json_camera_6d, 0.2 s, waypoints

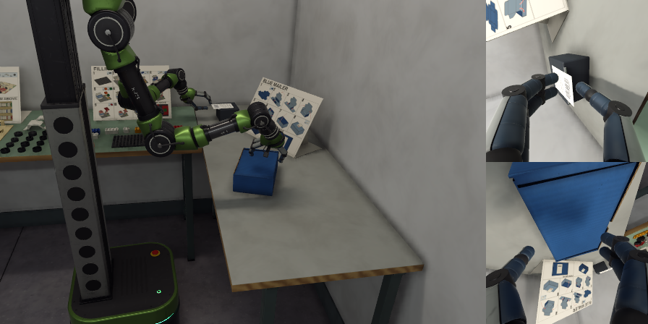R 93 -26 1525, -13 50 86, -95 -30 3, 98, tips 0 -58 145, 12 57 147, -12 57 147. L -195 -315 2132, 84 35 42, -53 72 45, 26, tips 0 22 146, 12 -21 147, -12 -21 146. Base. Camera 1613, 4 -89 -46
{"right": {"position": [0.093, -0.026, 1.525], "rotation": [-0.266, 0.813, -0.518, -0.955, -0.295, 0.027], "gripper": 0.098, "thumb": [0.000, -0.058, 0.145], "index": [0.012, 0.057, 0.147], "middle": [-0.012, 0.057, 0.147]}, "left": {"position": [-0.195, -0.315, 2.132], "rotation": [0.145, 0.596, -0.790, -0.526, 0.722, 0.449], "gripper": 0.026, "thumb": [0.000, 0.022, 0.146], "index": [0.012, -0.021, 0.147], "middle": [-0.012, -0.021, 0.146]}, "base": [0.000, 0.000, 0.000]}

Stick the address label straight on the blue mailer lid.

{"right": {"position": [0.093, -0.026, 1.526], "rotation": [-0.270, 0.813, -0.516, -0.953, -0.301, 0.024], "gripper": 0.098, "thumb": [0.000, -0.059, 0.145], "index": [0.012, 0.056, 0.147], "middle": [-0.012, 0.056, 0.147]}, "left": {"position": [-0.212, -0.315, 2.176], "rotation": [0.252, 0.454, -0.855, -0.427, 0.845, 0.323], "gripper": 0.026, "thumb": [0.000, 0.022, 0.146], "index": [0.012, -0.021, 0.147], "middle": [-0.012, -0.021, 0.146]}, "base": [0.000, 0.001, 0.001]}
